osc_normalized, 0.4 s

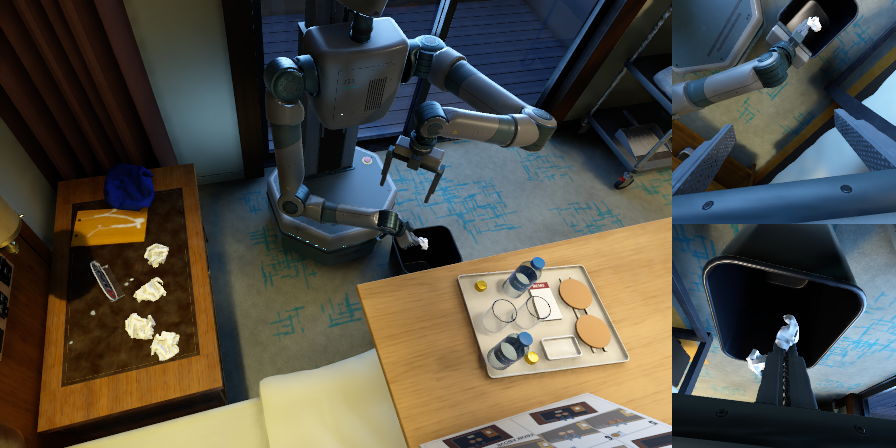R 421 188 334, 4 63 -77, -100 7 0, 3. L 458 13 775, 6 -6 -100, 69 72 0, 128. Base. Camera 1103 -545 1769, -49 26 -83, 35 93 9

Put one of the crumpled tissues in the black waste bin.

[-0.004, 0.132, -0.233, 0.000, -0.002, 0.028, 0.33, 0.000, 0.000, 0.000, 0.000, 0.000, 0.000, -1.00, 0.000, 0.000, 0.000]
